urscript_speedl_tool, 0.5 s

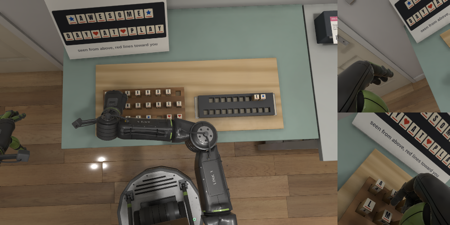R -208 983 180, 0 100 0, -4 0 100, 19, tips 15 23 125, 15 71 125, 7 43 74, -10 40 66, -21 40 59. L -460 817 59, 0 100 0, 20 0 -98, 96, tips 15 12 123, 21 -106 124, 4 -106 125, -13 -107 122, -28 -104 102. Base. Camera 1060, -1 99 15, 100 1 0

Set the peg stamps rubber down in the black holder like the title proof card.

speedl(in_tool([-0.003, 0.001, 0.013, 0.00, 0.00, 0.00]), a=5) # right
rq_move(218) # right
set_thumb([0.000, 0.012, 0.000]) # right
set_index([-0.002, -0.007, 0.000]) # right
set_middle([0.000, 0.000, 0.000]) # right
set_ring([0.000, 0.000, 0.000]) # right
set_little([0.000, 0.000, 0.000]) # right
speedl(in_tool([0.000, 0.000, 0.000, 0.00, 0.00, 0.00]), a=5) # left
rq_move(0) # left
set_thumb([0.000, 0.000, 0.000]) # left
set_index([0.000, 0.000, 0.000]) # left
set_middle([0.000, 0.000, 0.000]) # left
set_ring([0.000, 0.000, 0.000]) # left
set_little([0.000, 0.000, 0.000]) # left
set_base([0.000, 0.000, 0.000])
